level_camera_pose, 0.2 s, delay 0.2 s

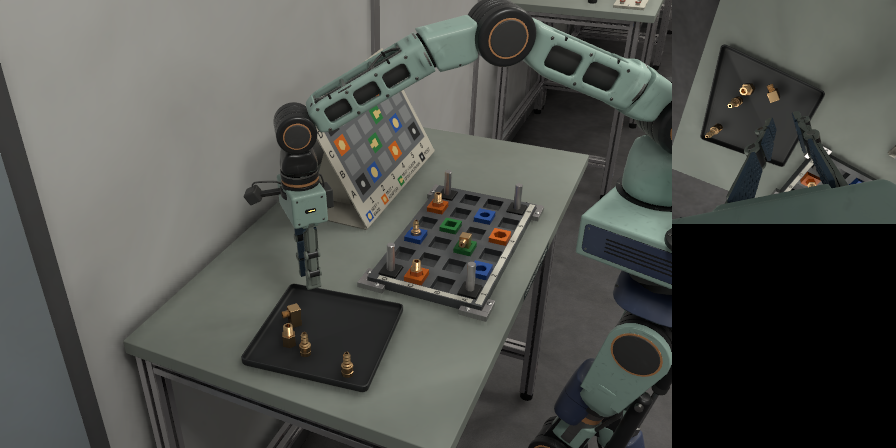R -76 765 1080, 3 100 0, -33 1 94, 32. Base. Camera 871, -2 53 85, 100 4 0
R481691520503600500467501594032 B500500500

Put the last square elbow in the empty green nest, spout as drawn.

R473698514501600500460501591032
